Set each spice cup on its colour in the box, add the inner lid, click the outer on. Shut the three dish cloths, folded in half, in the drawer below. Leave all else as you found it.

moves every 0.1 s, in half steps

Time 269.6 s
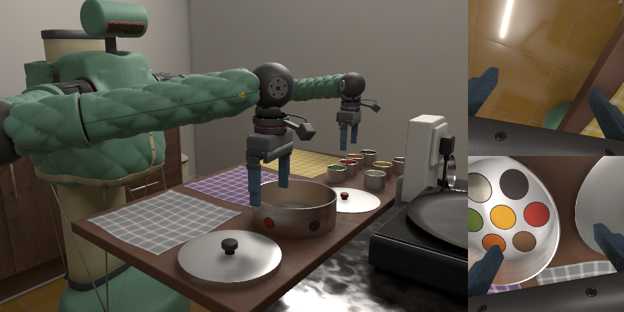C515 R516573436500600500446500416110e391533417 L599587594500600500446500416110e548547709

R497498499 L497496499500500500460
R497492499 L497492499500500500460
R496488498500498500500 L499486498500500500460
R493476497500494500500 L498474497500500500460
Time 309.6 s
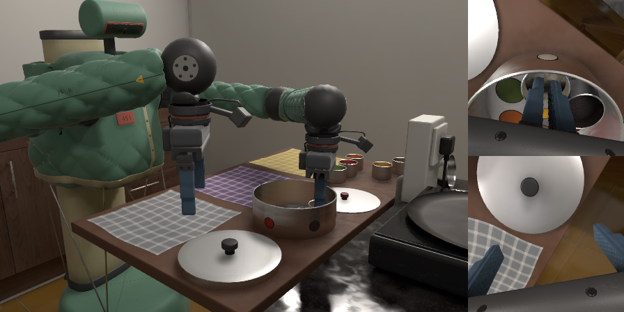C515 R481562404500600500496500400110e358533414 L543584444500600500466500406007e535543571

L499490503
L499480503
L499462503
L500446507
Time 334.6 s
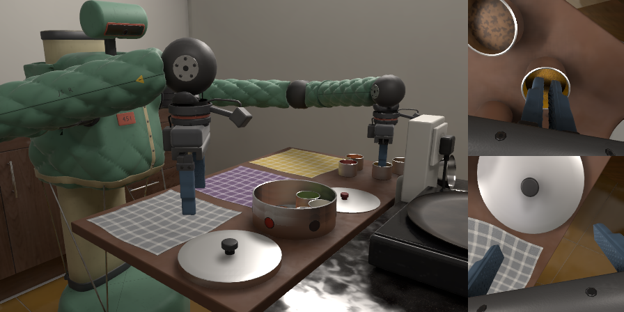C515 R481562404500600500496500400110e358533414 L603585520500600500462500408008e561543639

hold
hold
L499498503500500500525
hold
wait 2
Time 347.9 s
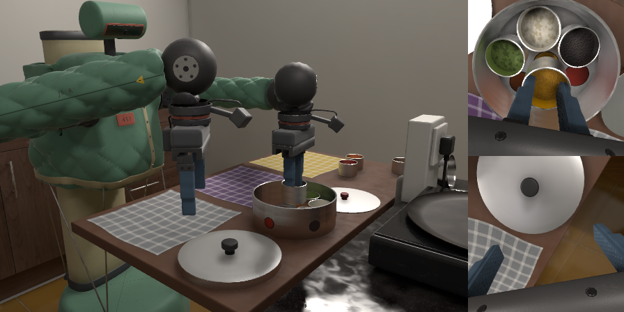C515 R481562404500600500496500400110e358533414 L529573448500600500446500416027e537535574

hold
L499496503
hold
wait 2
L499498503
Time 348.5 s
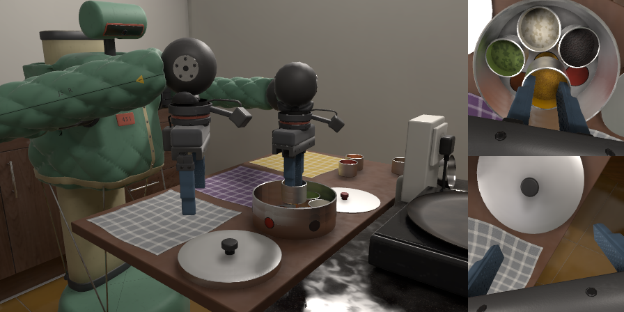C515 R481562404500600500496500400110e358533414 L529573448500600500446500416027e537535574

L499502503
L499506503
L498506504
L498506504
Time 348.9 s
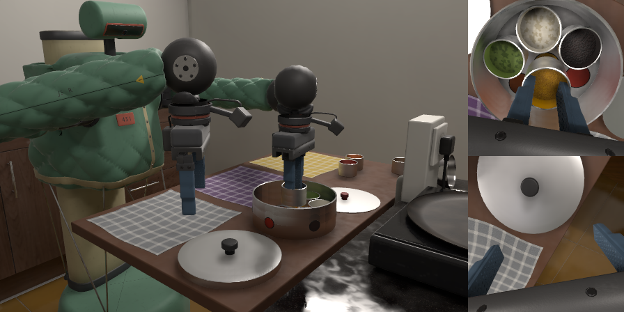C515 R481562404500600500496500400110e358533414 L529575448500600500446500416027e537536574

L499508503
L499510503500498500500
L499508503
L498508501
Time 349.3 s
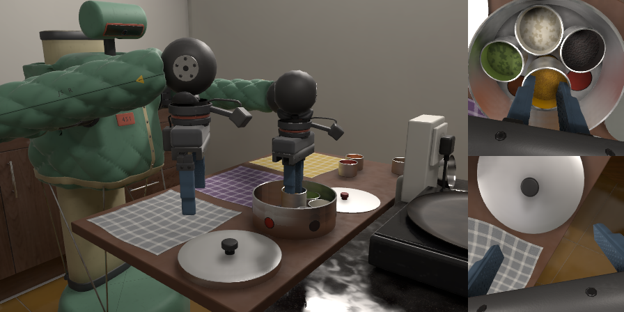C515 R481562404500600500496500400110e358533414 L529577448500600500446500416027e537537574

L498508501
L498508504
L499508503
L499508503
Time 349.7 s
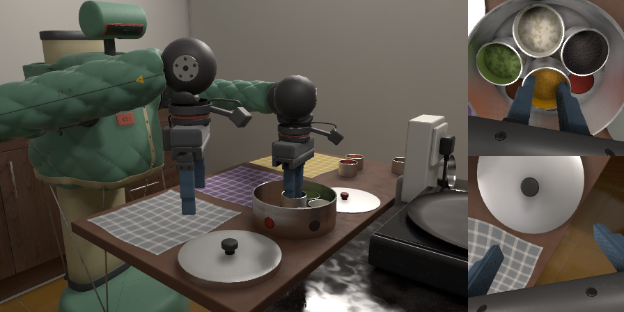C515 R481562404500600500496500400110e358533414 L529580448500600500446500416027e537539574

L499508503
L499508503
L499508503
L499508503
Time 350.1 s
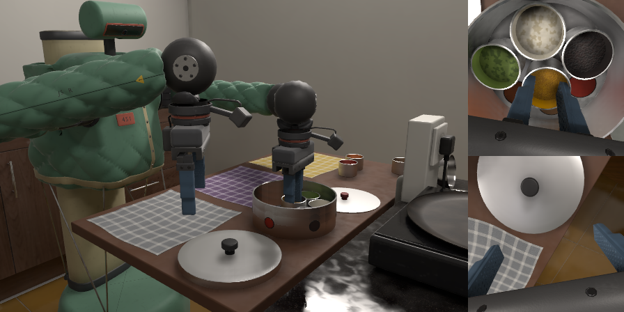C515 R481562404500600500496500400110e358533414 L529583448500600500446500416027e537540574

L499508503
L499506503
L498506501
L499504503
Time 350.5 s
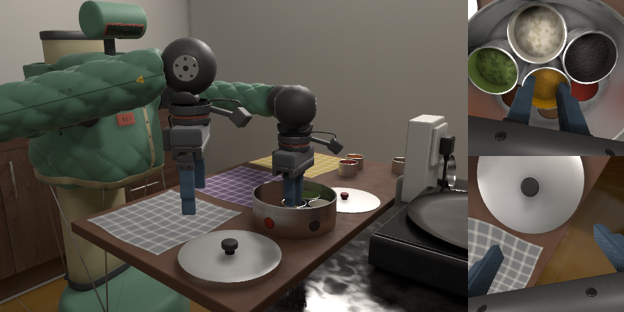C515 R481562404500600500496500400110e358533414 L529585447500600500446500416027e537542574

L498502504
L499496503
hold
hold
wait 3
